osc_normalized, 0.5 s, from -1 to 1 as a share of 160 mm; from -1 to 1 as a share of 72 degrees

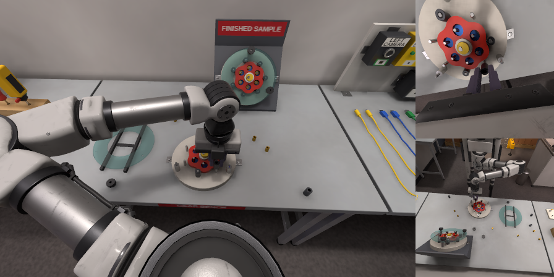R 547 -8 82, 0 0 -100, 1 -100 0, 17. Base. Head 3 50. Camera 247 4 549, 64 3 -77, 5 -100 0

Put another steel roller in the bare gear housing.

[0.001, -0.004, -0.059, 0.000, 0.000, 0.000, 1.00, 0.000, 0.000, 0.000, 0.000, 0.000]
